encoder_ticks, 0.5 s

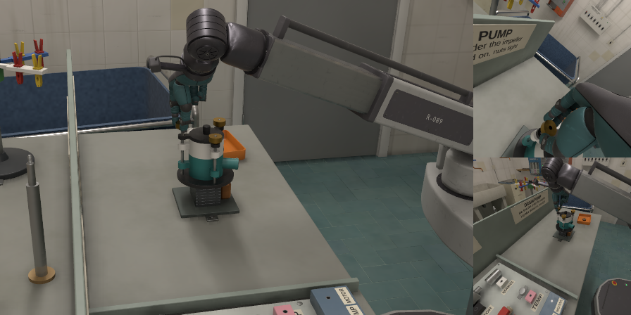R joints -18 112 239 -40 -110 81, 722 108 183, 1 0 -100, 22 -98 0, 17, tips 15 31 122, 23 62 123, 6 64 123, -8 29 64, -17 32 56. Torso joints 474. Base. Camera 734 1309 667, -9 -90 -42, -100 8 4
1838,3322,239,1598,791,2968,17,15,31,122,23,62,123,6,64,123,-8,29,64,-17,32,56,474,0,0,2048

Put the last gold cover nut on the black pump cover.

1839,3315,236,1600,797,2972,20,15,30,122,23,63,123,6,66,123,-8,29,63,-17,31,57,474,0,0,2048
